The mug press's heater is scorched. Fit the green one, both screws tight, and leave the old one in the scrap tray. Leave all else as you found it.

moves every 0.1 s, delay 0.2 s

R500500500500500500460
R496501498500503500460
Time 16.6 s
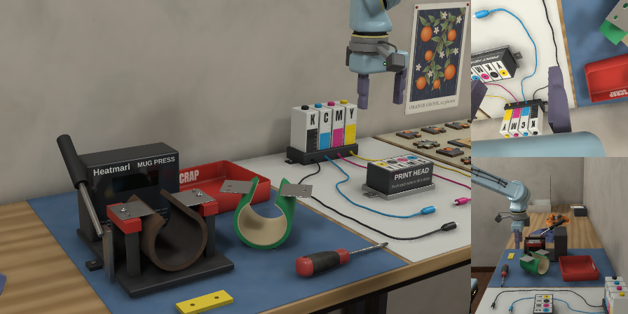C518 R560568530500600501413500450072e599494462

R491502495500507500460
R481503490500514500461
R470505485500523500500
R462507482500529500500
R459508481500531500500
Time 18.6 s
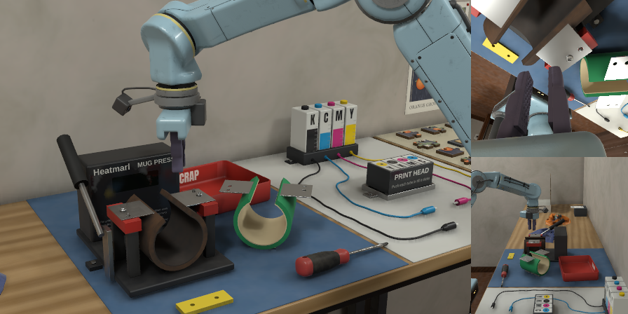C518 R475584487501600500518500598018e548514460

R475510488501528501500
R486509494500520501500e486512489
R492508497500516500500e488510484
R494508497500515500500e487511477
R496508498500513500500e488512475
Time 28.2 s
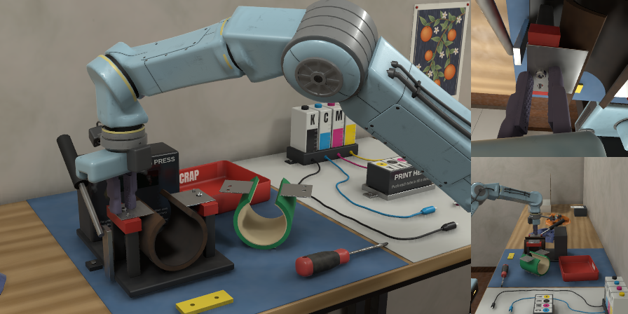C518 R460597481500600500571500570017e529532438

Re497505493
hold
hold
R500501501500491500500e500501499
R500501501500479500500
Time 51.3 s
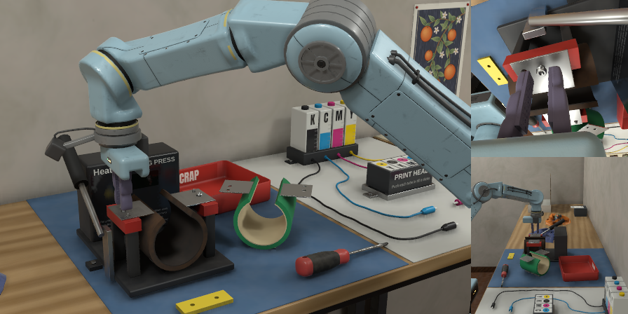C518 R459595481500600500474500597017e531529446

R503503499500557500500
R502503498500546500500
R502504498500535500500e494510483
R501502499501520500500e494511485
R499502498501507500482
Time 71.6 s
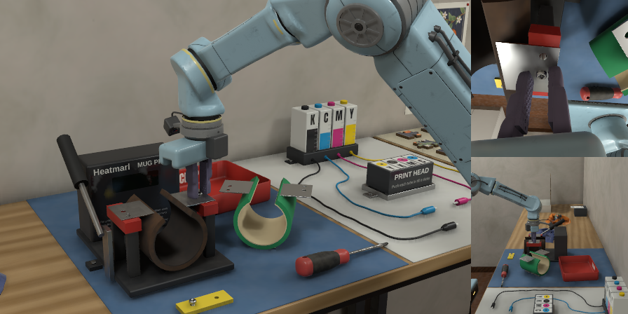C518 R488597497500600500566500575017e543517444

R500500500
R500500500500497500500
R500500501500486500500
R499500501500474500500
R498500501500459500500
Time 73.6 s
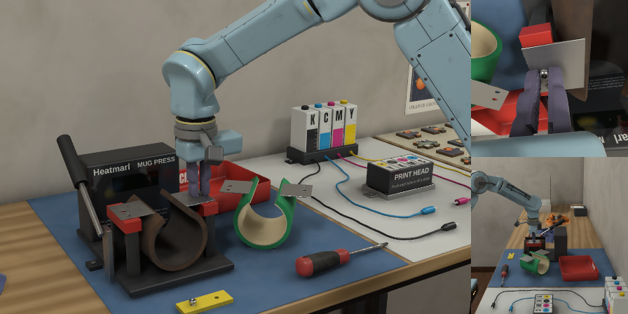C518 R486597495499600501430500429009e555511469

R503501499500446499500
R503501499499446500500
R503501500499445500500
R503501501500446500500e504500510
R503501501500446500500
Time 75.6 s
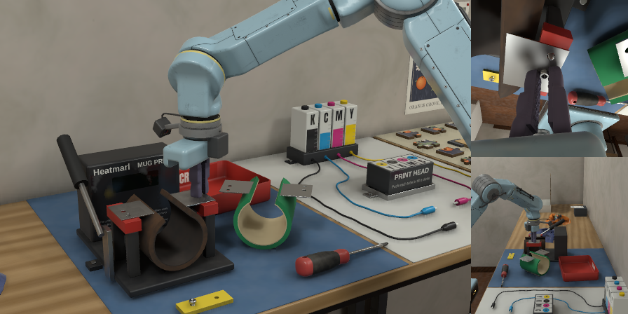C518 R488596497499600500549500587009e564515492

R501497501500512500500
R502495500500524500500
R502497498500537500500
R502499497500547500500
R501500497501552500500
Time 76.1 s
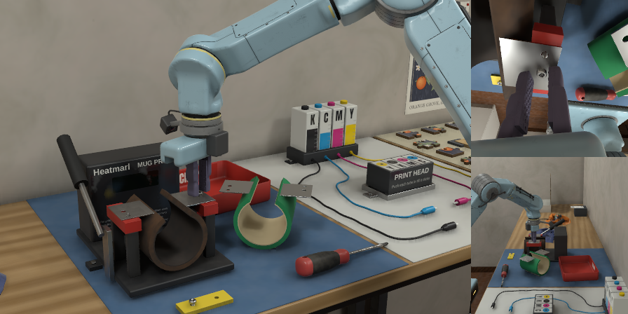C518 R488595498500600500570500572017e564514489

R501500497500553500500
R500500496500555500500
R500500496500554500500
R499500496500554500500
R498499497500554500500
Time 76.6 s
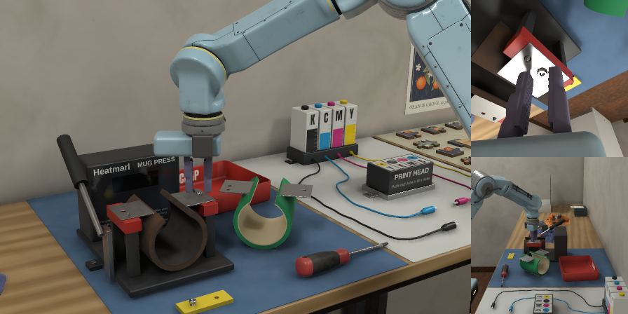C518 R489595496499600500598501480017e562511481

R497500497500555500500
R497501498500554500500
R497500499500554500500
R496500500500555499500
R496500500500553499500
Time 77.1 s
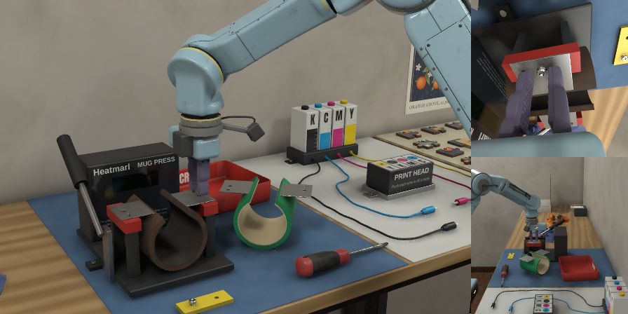C518 R488595494499600500533500406017e559510474

R497500500500554500500
R497500501500555500500
R497500502500555500500
R497500503500556500500
R498500503500557500500
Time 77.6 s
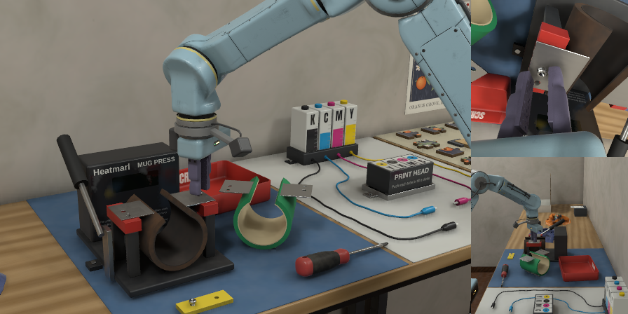C518 R486595494499600500436499423017e555510468

R499501504500556499500
R500501504500558499500
R500500504500557500500
R501499504500556501500
R502500503500557500500
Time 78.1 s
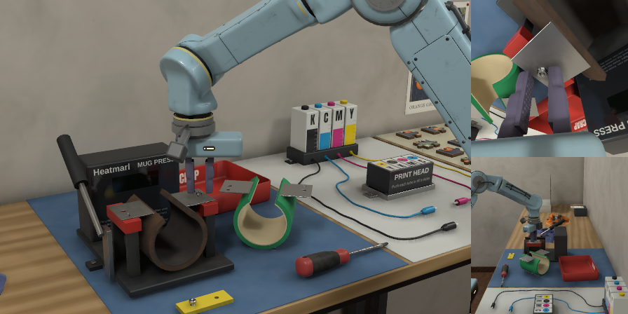C518 R485595496500600501402499520017e551512461

R503500502500557500500
R503500502500557500500
R504500502500557500500e492504482
R504501501500556500500
R504502499500556500500
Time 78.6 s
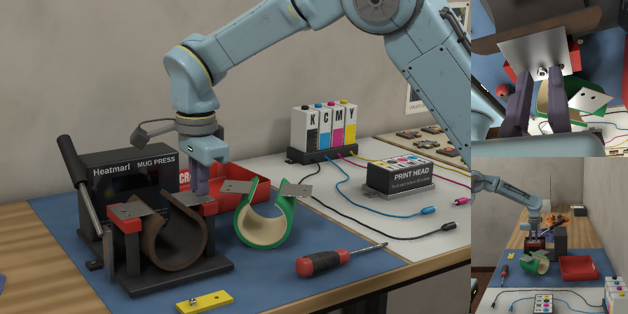C518 R487595498500600500472500596017e547513453

R504503499500553500500
R503503499500543500500
R501503499500529500500
R500502498500514500500
R499501498500504500482
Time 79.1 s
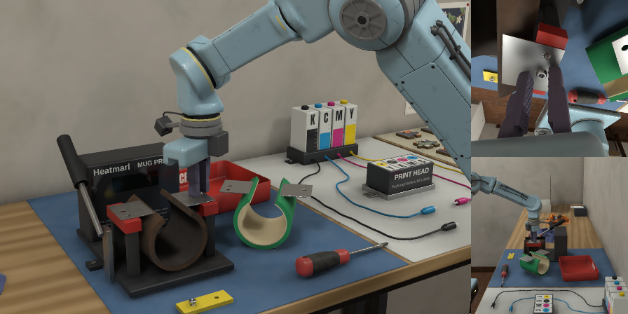C518 R488596498500600500560500580017e543516445

hold
hold
R500500500
R500500500500496500500
R500500500500485500500
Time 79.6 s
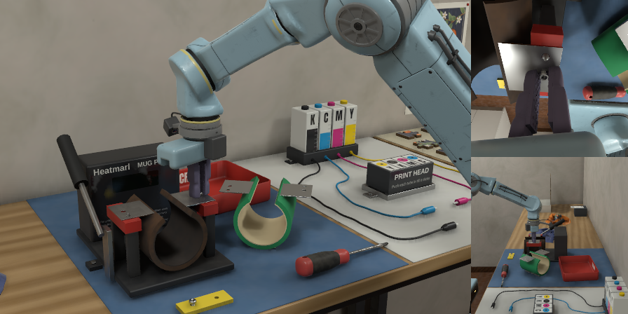C518 R488597497500600500566500575010e543517444

R499500501500472500500
R498500501500458500500
R498500501500447500500
R498500500500443500500
R498500500500443500500
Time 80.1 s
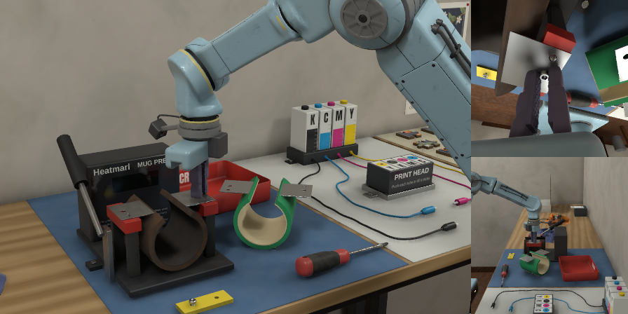C518 R487597497500600500521500598009e546514450

R498500499500444500500
R498500499500443500500
R498501498500444500500
R499501498500443500500
R499501497500443500500
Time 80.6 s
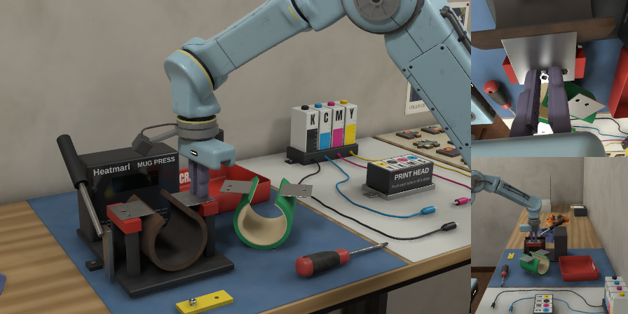C518 R486597497499600501424499565009e550512459

R500501497500443500500
R500501497500442500500
R501501497500443500500
R501501498500445500500
R502501498500446500500
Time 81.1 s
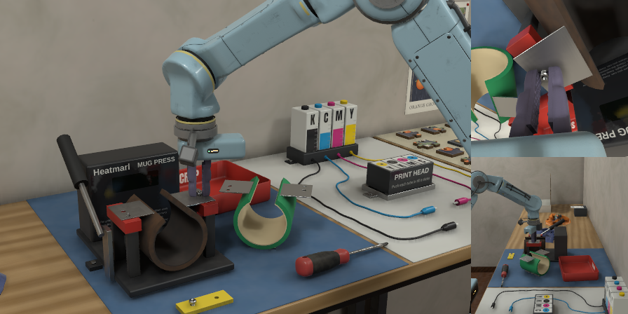C518 R486597495499600500407499463009e554511467

R502501498500446500500
R502501499500446500500
R502501499500447500500
R503501500500447500500
R503501500500446500500
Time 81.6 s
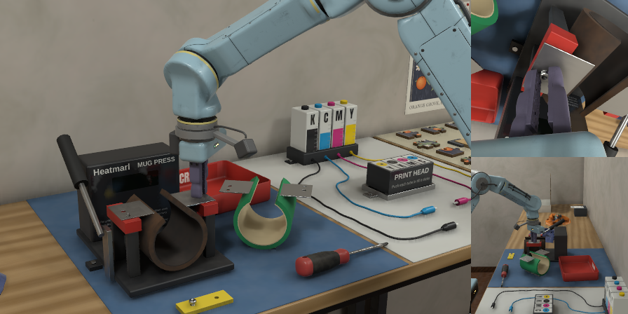C518 R487597495499600500485500401009e558511473

R503501501500446500500
R502501501500446500500
R502501501500445500500
R502501502500445500500
R501501502500446500500
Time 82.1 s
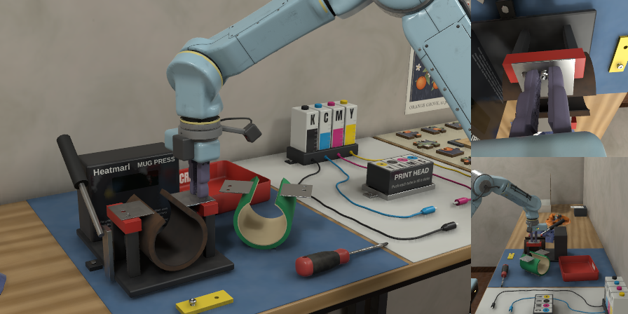C518 R488596495499600500577501436009e561511481

R501501502500447500500
R500501502500446500500
R500501502500446500500e502505511
R499501502500446500500
R499501502500451499500
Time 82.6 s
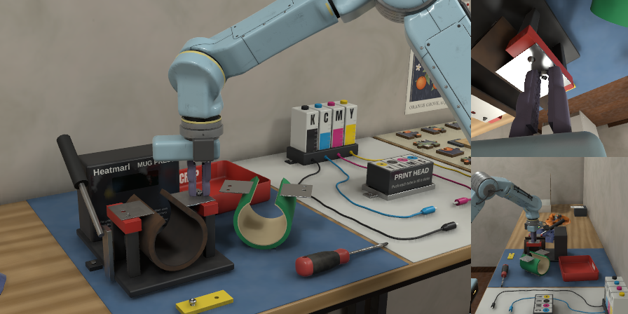C518 R488596496499600501594501533009e563513488

R499501501500461499500
R499501501500474500500
R500501501500488500500
R500501500
hold
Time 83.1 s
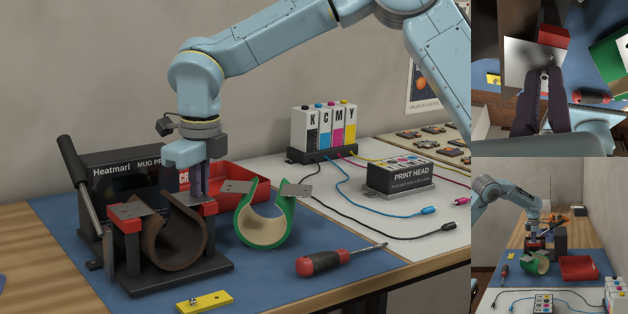C518 R488596497499600501549500587009e563516492

hold
R501500501499500500510
R501499502499502500508
R501496502500513500500
R501495500500525500500
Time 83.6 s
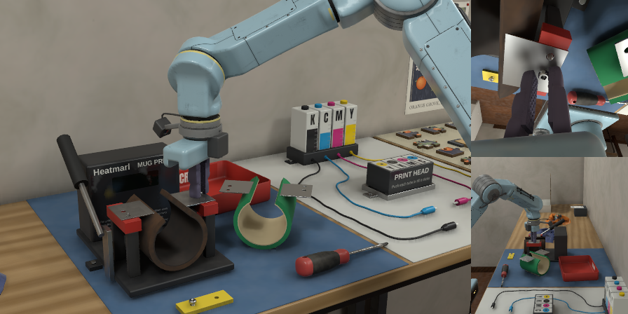C518 R488596498499600500550500587018e564516493

R502497498500537500500
R502499497500547500500
R502499496500550500500
R502500497500551500500
R500500497500553500500
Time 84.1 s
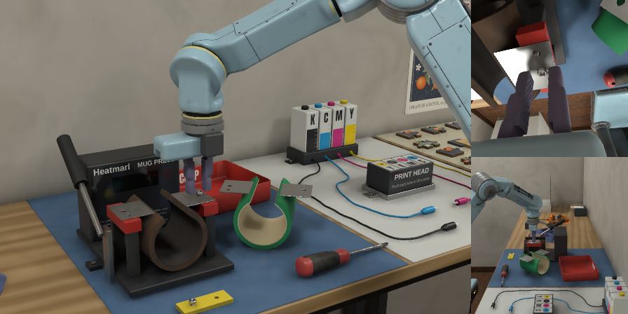C518 R489595496499600500595501532018e564513487

R499500496500554500500
R499500497500553500500
R498500497500553500500
R497500497500554500500
R497500497500555500500
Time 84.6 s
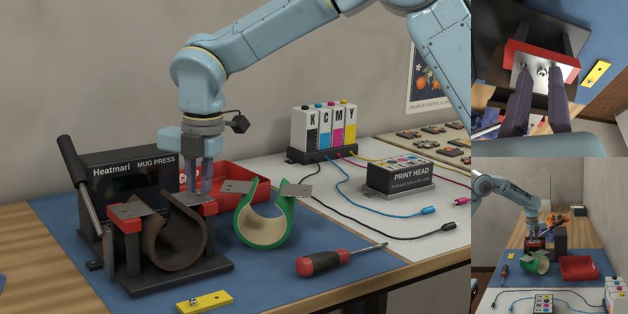C518 R489595495499600500577501437018e561510479

R497500499500555500500
R496500499500554500500
R496500500500553499500
R497500501500555499500
R497500502500554500500
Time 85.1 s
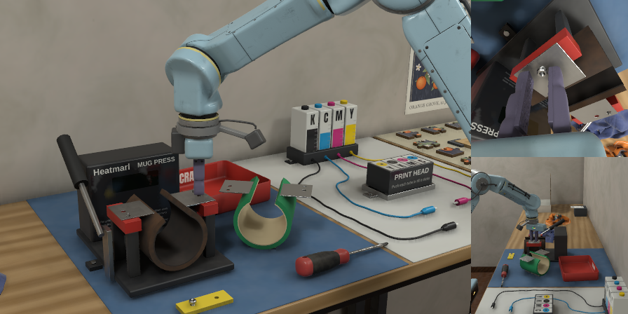C518 R487595494499600500485500401018e558510472

R497500502500554500500
R497500502500554500500
R498501503500556500500
R499500503500556500500
R499500504500557500500
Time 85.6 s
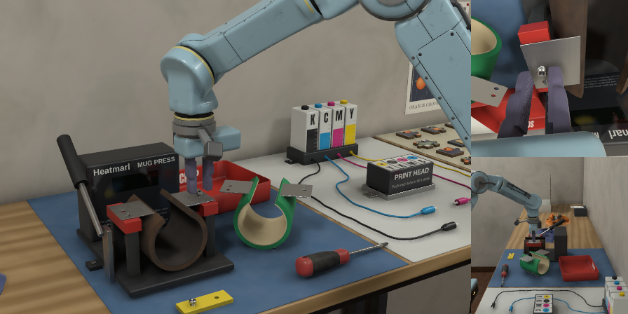C518 R485595495499600501407499463018e554511466

R500500504500557500500
R501500504500556500500
R502500503500557500500
R503500502500557500500
R504500502500557500500
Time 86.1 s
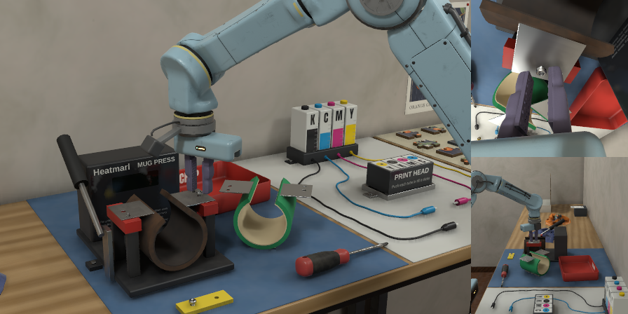C518 R485595497500600501423499564018e550512459

R504500502500556500500
R504501501500557500500
R503502500500556500500
R503503499500555500500
R503504499500544500500
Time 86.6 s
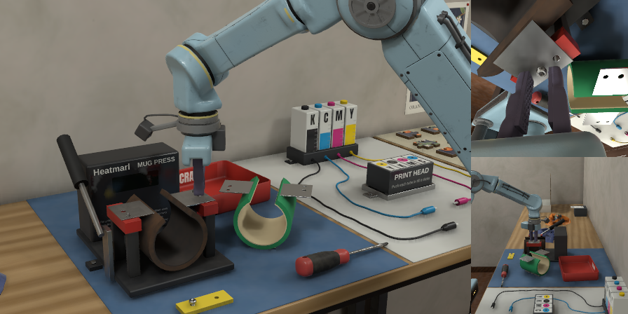C518 R487595498500600500521500598018e547514451

R503504499500532500500
R500503498500517500500
R498501498500505500482
R499500499
hold
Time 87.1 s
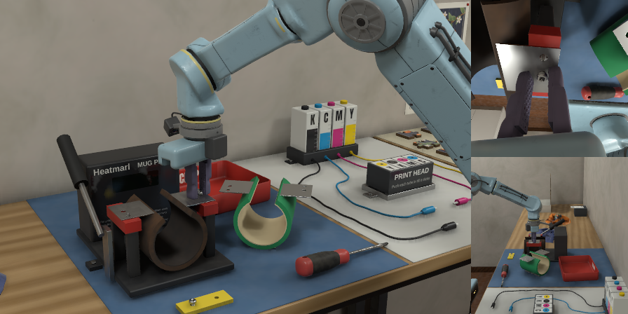C518 R488597497500600499566500575014e544516446

hold
R500500500500497500500
R500500500500487500500
R500500501500475500500
R499500501500460500500
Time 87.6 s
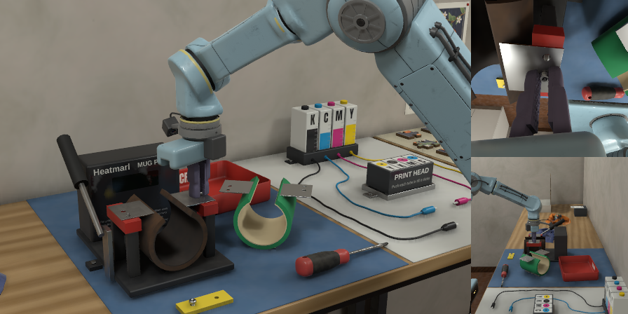C518 R488597497500600500560500580009e544516447

R499500501500449500500
R498500500500444500500
R498500500500443500500
R498500500500444500500
R498500499500442500500
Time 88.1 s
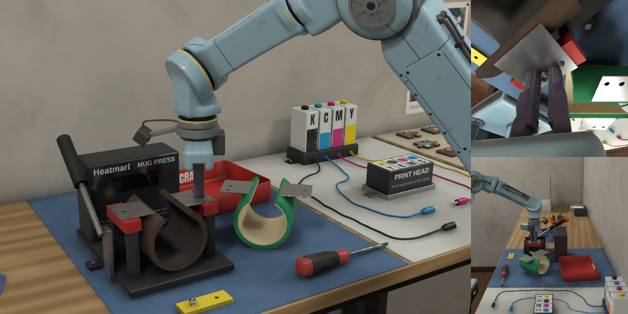C518 R487597497500600500473500596009e548513455

R499500499500443500500
R499500498500443500500
R499500498500444500500
R500500498500443500500
R500500498500444500500
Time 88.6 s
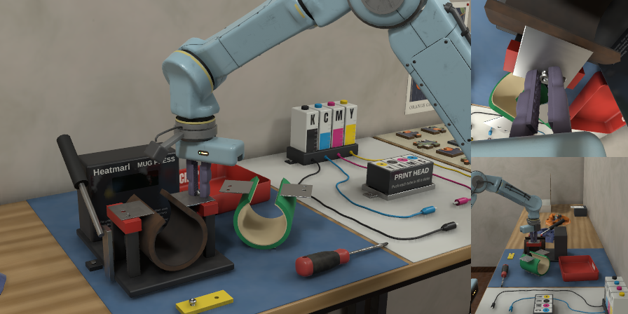C518 R486597496499600500402499520009e552511463

R501500498500443500500
R501500498500444500500
R501500498501445500500
R501500499501446500500
R502500499500446500500
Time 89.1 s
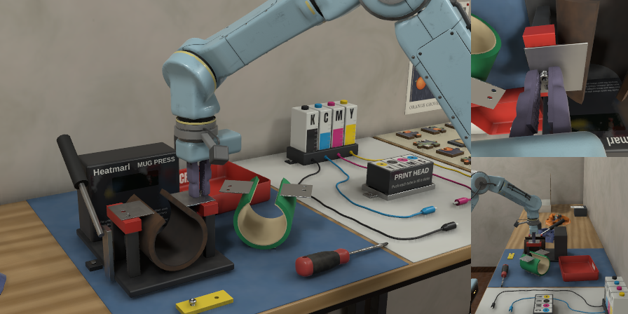C518 R486597495499600501435500424009e556511470

R502500500500445500500
R502500500500446500500
R502500500500447500500
R502500501500446500500
R502500501500445500500e504501510
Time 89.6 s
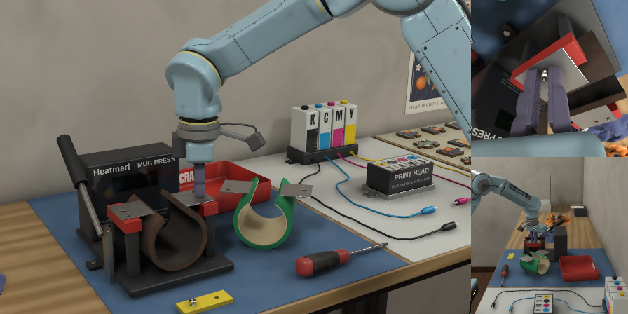C518 R487597495499600501531501405009e559511477

R502500501500446500500
R501500501500446500500
R501500502500445500500
R501500502500446500500
R500500502499446500500
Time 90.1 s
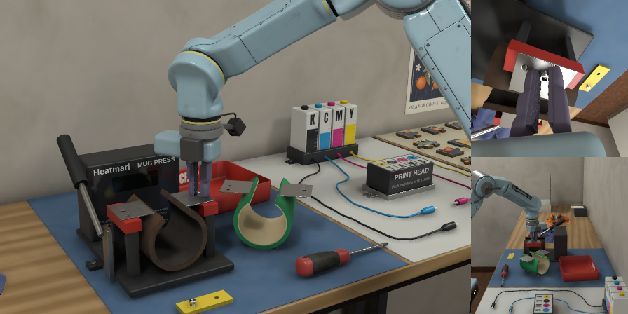C518 R488597496499600501598501478009e562512483

R500500502499446500500
R499500502500445500500
R499500502500450500500
R499500501500459499500
R500500501500472499500
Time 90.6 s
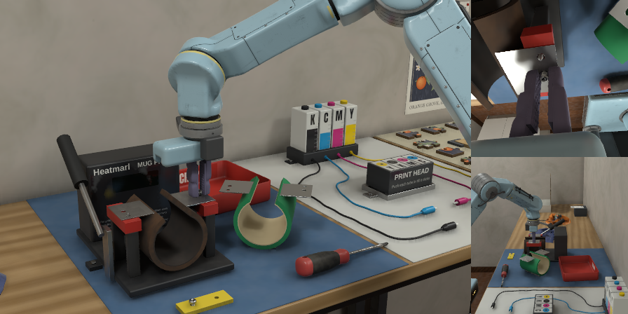C518 R488596497499600500570500572009e563515491

R500500500500485500500
hold
hold
R501499501499501500510
R502497502499503500508
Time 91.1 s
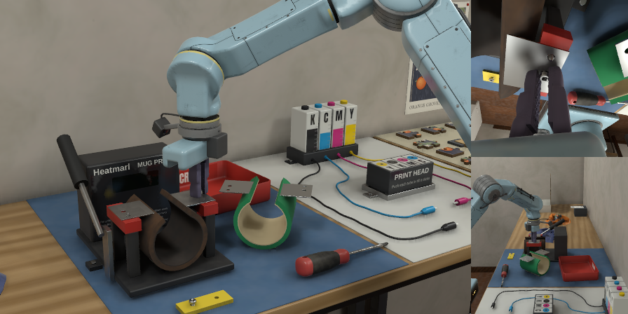C518 R488596497499600501549500587009e564516493

R502495502500512500500
R502495500500524500500
R502497498500538500500
R502500497500547500500
R501500496500551500500
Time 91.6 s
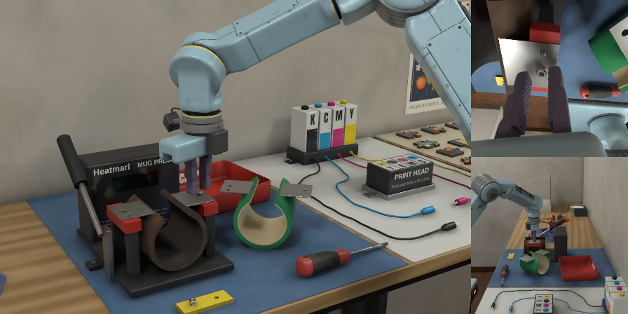C518 R489595497499600500576501565018e564514490

R501500497500551500500
R500500497500551500500
R500500496500552500500
R499500496500552500500
R498500497500552500500
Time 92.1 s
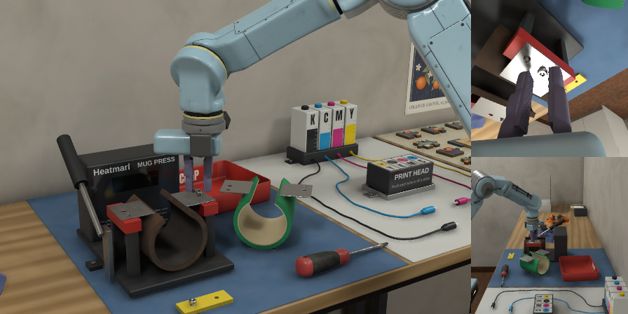C518 R489595495499600500596501473017e563511482

R497500498500554500500
R497500498500553500500
R497500498500555500500
R497500499500554500500
R496500500500553500500
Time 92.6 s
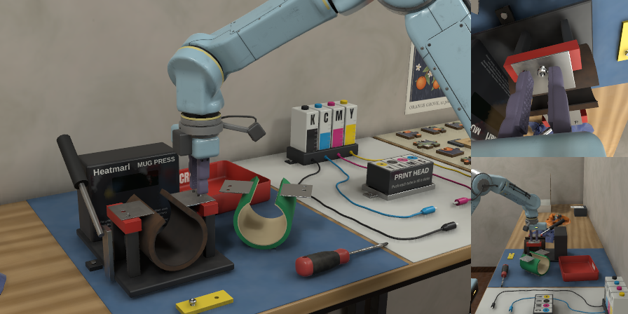C518 R488595494498600500527501404017e560510475

R496500501500554500500
R496500501500555499500
R497500502500554500500
R498500502500554500500
R499500503500556500500
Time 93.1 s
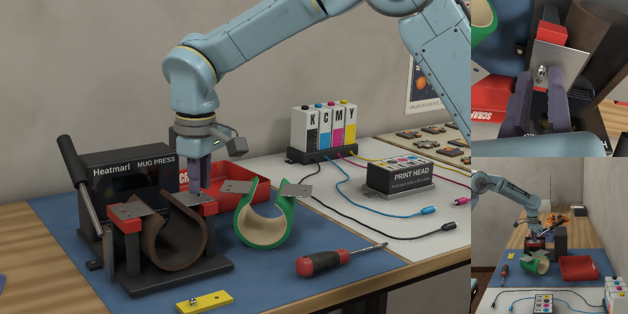C518 R486595495499600501432500426017e556510469

R498500504500557500500
R499500504500557500500
R500500504500556500500
R501500503500556500500
R502500503500557500500
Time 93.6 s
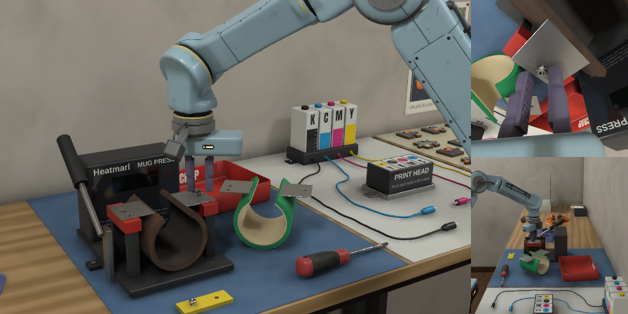C518 R485595496500600501403499524017e552511462

R503500503500556500500
R503501503500556500500
R504501502500557500500
R504500501500557500500
R504501499500557501500
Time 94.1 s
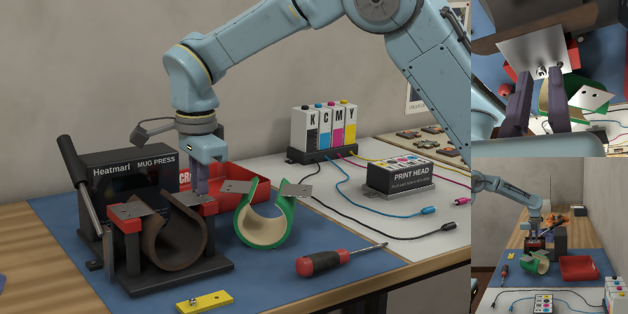C518 R487595498500600500476500597017e549513455

R504503499500556501500
R503504499500546500500
R502504499500533500500
R500502498500519500500
R499501498500506500482
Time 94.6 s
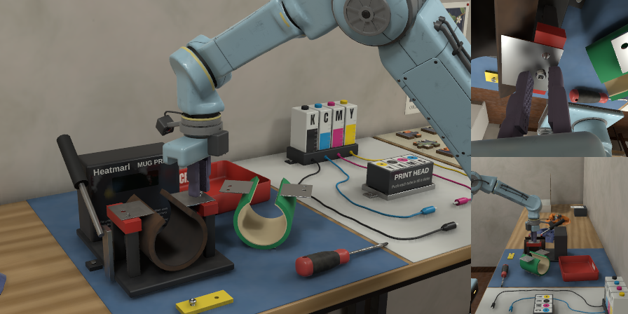C518 R488596497500600500562501579017e545515448

R499501499
hold
R500500500
R500500500500499500500
R500500501500489500500
